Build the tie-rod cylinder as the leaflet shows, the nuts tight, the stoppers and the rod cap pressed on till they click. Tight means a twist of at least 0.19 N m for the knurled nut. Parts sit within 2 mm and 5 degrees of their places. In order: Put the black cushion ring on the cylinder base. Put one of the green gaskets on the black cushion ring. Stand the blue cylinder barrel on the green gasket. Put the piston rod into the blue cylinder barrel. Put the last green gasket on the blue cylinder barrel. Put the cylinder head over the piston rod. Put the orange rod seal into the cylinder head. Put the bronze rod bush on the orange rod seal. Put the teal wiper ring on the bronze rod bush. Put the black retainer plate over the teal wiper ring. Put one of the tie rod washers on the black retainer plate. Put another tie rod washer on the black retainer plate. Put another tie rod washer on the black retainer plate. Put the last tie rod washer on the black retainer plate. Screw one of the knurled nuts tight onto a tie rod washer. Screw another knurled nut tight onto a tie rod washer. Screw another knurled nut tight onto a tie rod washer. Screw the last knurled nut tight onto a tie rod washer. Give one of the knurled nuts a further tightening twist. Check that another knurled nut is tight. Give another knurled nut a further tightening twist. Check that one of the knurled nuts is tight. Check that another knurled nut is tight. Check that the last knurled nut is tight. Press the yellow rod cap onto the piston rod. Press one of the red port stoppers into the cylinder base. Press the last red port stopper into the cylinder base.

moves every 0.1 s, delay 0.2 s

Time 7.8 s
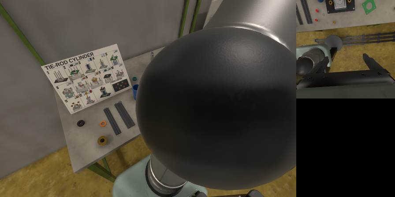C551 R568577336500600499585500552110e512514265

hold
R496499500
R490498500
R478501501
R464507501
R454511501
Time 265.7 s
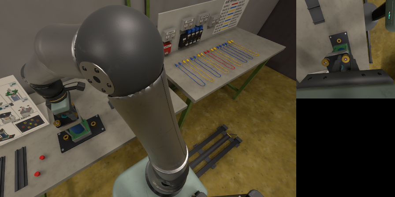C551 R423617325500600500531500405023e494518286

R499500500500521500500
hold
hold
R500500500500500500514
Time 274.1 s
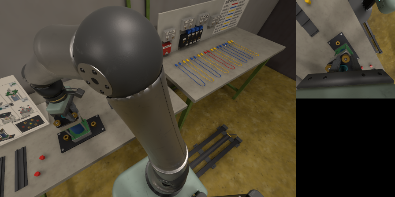C551 R422617325500600500516500401032e494518286

R500500500501444500500
R500500500501443500500
R500500500500444500500
R500500500500444500500
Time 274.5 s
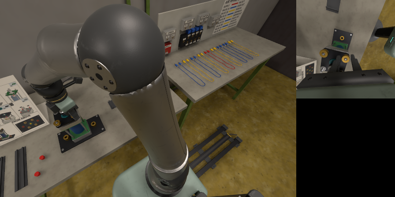C551 R422617325500600500585500448032e495518287

R500500500500444500500
R500500500500444500500
R500500500500444500500
R500500500501444500500
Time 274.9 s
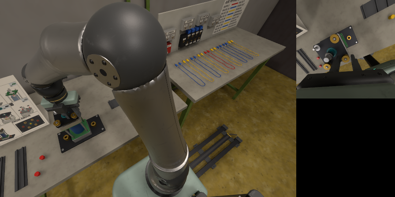C551 R422617325500600500595501530032e495518289

R500500500501444500500
R500500500500443500500
R500500500500444500500
R500500500501444500500
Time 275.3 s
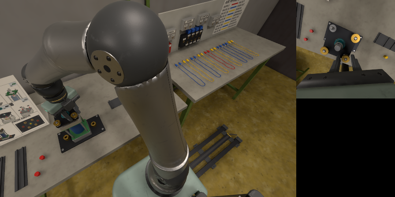C551 R422617325500600500540500592032e496518290

R500500500501444500500
R500500500500443499500
R500500500500443500500
R500500500500444500500
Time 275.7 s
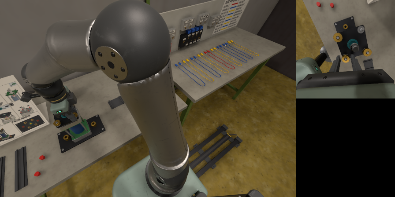C551 R422617325500600500457500590032e497518292

R500500500501444500500e500500500
R500500500501444500500
R500500500500444500500
R500500501500444500500
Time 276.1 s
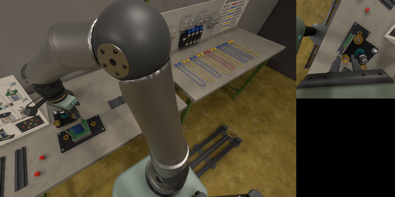C551 R422617325500600500403500526032e497518293

R500500500500444500500
R500500499500444500500
R500500500500448500468
R500500501500467500500
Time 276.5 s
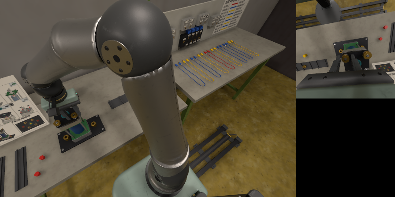C551 R422617325500600500417500444032e498518294

R500500500
hold
R500500500500504500500
R500500500500524500500
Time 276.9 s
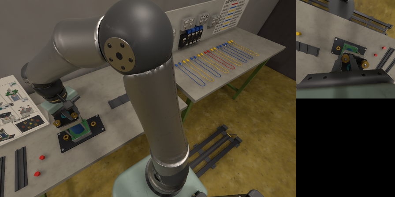C551 R422617325500600500445500416023e498518296

R500500500500545501500
R500500500500554501500
R500500500500556500500
R500500500499557500500
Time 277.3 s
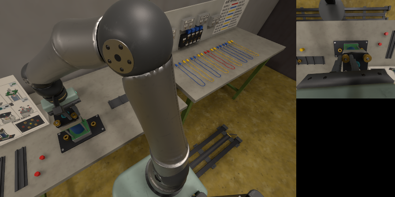C551 R422617325500600500414500449023e498518295

R500500500499557500500
R500500500500556500500
R500500500500556500500
R500500500500556500500
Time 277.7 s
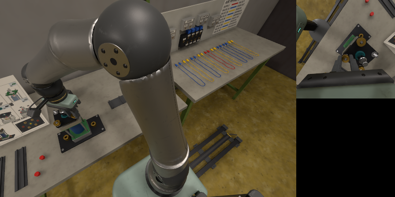C551 R422617325500600500405500532023e497518293

R500500500500556500500
R500500500500556500500
R500500500500557500500
R500500500500557500500
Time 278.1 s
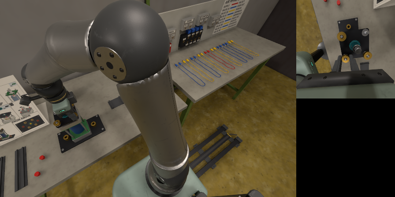C551 R423617325500600500462500592023e496518291

R500500500499556500500
R500500500499556500500
R500500500500556500500
R500500500500557501500
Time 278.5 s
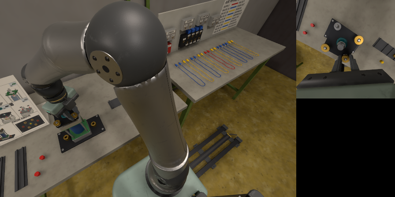C551 R423617325500600500545500589023e496518290

R500500500500556501500
R500500500499556500500
R500500500499556500500
R500500500500556500500
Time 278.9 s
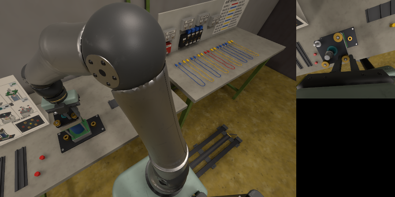C551 R423617325500600500597500524023e495518289

R500500500500556500500
R500500500500557500500
R500500500500557500500
R500500500500556500500
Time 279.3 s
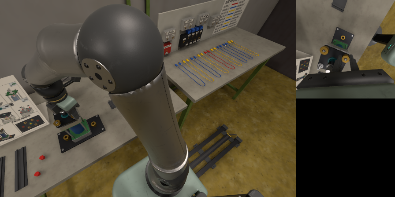C551 R423617325500600500582500443023e494518287

R500500500500556500500
R500500500500556500500
R500500500500553500500
R500500500500533500500
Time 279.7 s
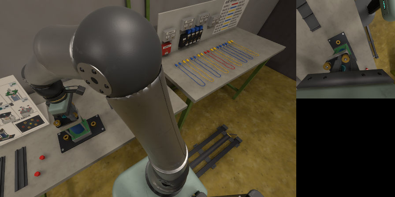C551 R423617325500600500510500401023e494518286

R500500500500512500500
hold
hold
R500500500500500500515
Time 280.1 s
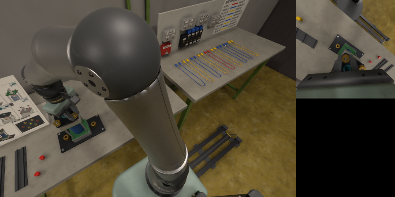C551 R422617325500600500471500404023e493518285

R500500500500500500509
hold
hold
hold
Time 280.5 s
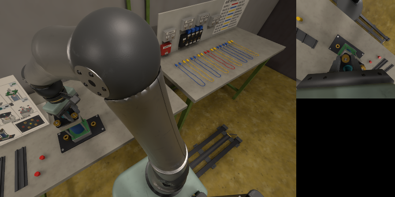C551 R423617325500600500471500404032e493518285

hold
R500493500
R500485501
R503473504500494500500
R506465508500487500500
R511467514500479500500
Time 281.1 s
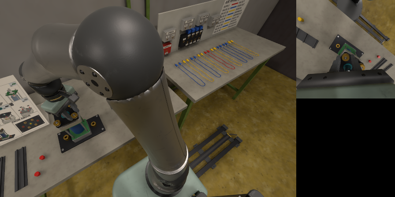C551 R422614325500600500471500404032e494518285

R515476519500472500500
R518485522500469500500
R519491523500468500507
R518496524500467500500
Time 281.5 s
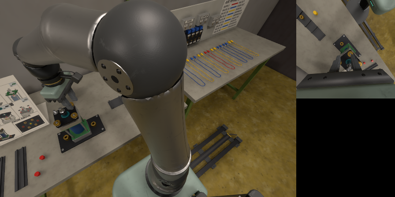C551 R427601331500600500501500400032e501516284

R518500525500467500500
R519503525500468500500
R519504524500468500500
R519506524501467500500
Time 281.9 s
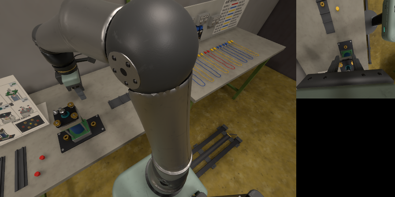C551 R435598341499600500548500412039e503516286

R519507523501467499500
R518509523501468499500
R517510523500468500500
R518511523500468500500
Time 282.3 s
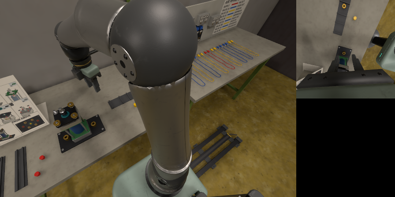C551 R444601352500600500584500446039e503516289

R518511523500468500500
R517512522501467500500
R517513522501467500500
R517514522500468500500e493504511
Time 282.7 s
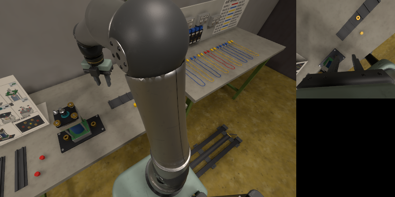C551 R452606362500600500600500492039e502517293

R516515521500468500500
R515516520501467500500
R517516521501467500500
R516517520501468499500
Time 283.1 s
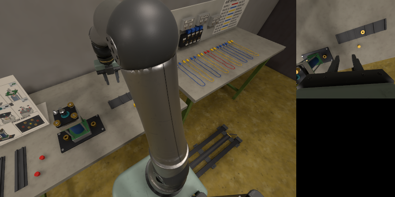C551 R459612371499600499591501540039e500519298

R515518520501468499500
R515519519500468500500
R515520519500468500500
R514521517501467500500
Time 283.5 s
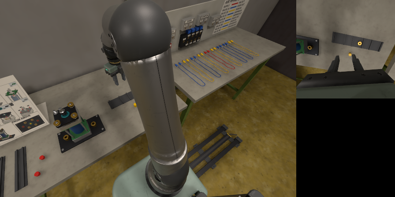C551 R466619380500600500561500579039e499521306

R513522517501467500500
R513523516500468500500
R512524515500468500500
R511525514501468500500
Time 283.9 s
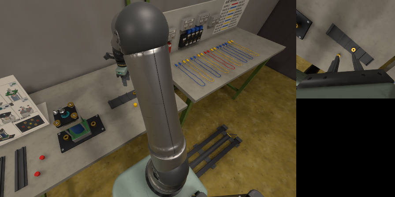C551 R473629388500600500516500599039e499524314

R510527513501469500500
R508532512500472500500
R507535510500476500500
R505528506501485500500
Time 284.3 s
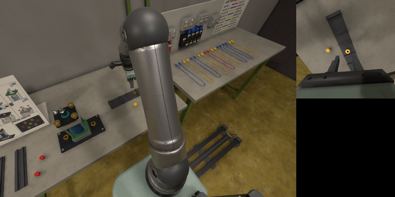C551 R478640394500600500468500595039e501529324

R502518502
R500509500500499500500
hold
hold
